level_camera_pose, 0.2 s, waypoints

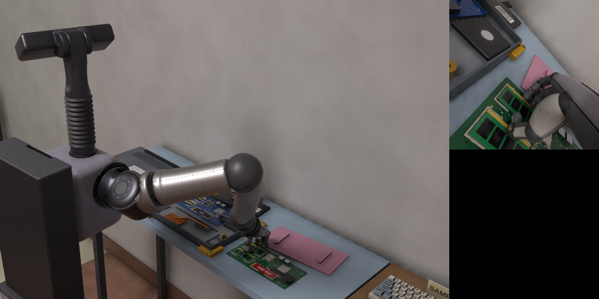R 117 989 1395, -7 100 7, 71 0 71, 15, tips 14 19 91, 15 57 91, 5 37 59, -8 34 52. Base. Camera 991, 1 43 90, 100 -3 0
R529747599493600507571500571015t500500500i500500500m500500500r500500500 B500500500

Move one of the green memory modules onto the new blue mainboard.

R529745599493600507571500570000t500503499i501495498m500500497r500500498
